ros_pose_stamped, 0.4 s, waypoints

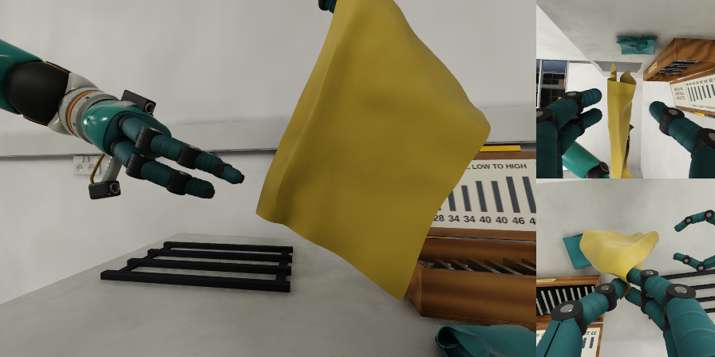R 415 -14 383, 0 0 -100, 1 100 0, 0, tips 0 -7 146, 12 6 148, -12 6 148. L 403 115 208, 1 -91 -41, 100 1 1, 49, tips 0 33 145, 12 -32 146, -12 -32 146. Base. Head 12 0. Camera 192 19 204, 98 21 0, 21 -98 0
right_pose: {position: {x: 0.4147, y: -0.0145, z: 0.3825}, orientation: {x: -0.005, y: -1.000, z: -0.001, w: 0.002}}
right_gripper: {position: 0.0000}
right_thumb: {thumb_x: 0.0000, thumb_y: -0.0071, thumb_z: 0.1461}
right_index: {index_x: 0.0115, index_y: 0.0061, index_z: 0.1482}
right_middle: {middle_x: -0.0115, middle_y: 0.0057, middle_z: 0.1476}
left_pose: {position: {x: 0.4027, y: 0.1148, z: 0.2079}, orientation: {x: 0.594, y: 0.593, z: -0.379, w: 0.390}}
left_gripper: {position: 0.0486}
left_thumb: {thumb_x: 0.0000, thumb_y: 0.0334, thumb_z: 0.1451}
left_index: {index_x: 0.0115, index_y: -0.0323, index_z: 0.1464}
left_middle: {middle_x: -0.0115, middle_y: -0.0324, middle_z: 0.1464}
base: {forward: 0.0000, left: 0.0000, turn_left: 0.000}
head: {pan: 0.208, tilt: 0.000}

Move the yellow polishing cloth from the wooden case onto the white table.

right_pose: {position: {x: 0.4149, y: -0.0145, z: 0.3820}, orientation: {x: -0.245, y: -0.970, z: -0.001, w: 0.001}}
right_thumb: {thumb_x: 0.0000, thumb_y: 0.0052, thumb_z: 0.1405}
right_index: {index_x: 0.0115, index_y: -0.0056, index_z: 0.1432}
right_middle: {middle_x: -0.0115, middle_y: -0.0046, middle_z: 0.1430}
left_pose: {position: {x: 0.4360, y: 0.1155, z: 0.2103}, orientation: {x: 0.594, y: 0.593, z: -0.379, w: 0.390}}
left_gripper: {position: 0.0505}
left_thumb: {thumb_x: 0.0000, thumb_y: 0.0348, thumb_z: 0.1451}
left_index: {index_x: 0.0115, index_y: -0.0343, index_z: 0.1464}
left_middle: {middle_x: -0.0115, middle_y: -0.0337, middle_z: 0.1464}
head: {pan: 0.209, tilt: 0.002}
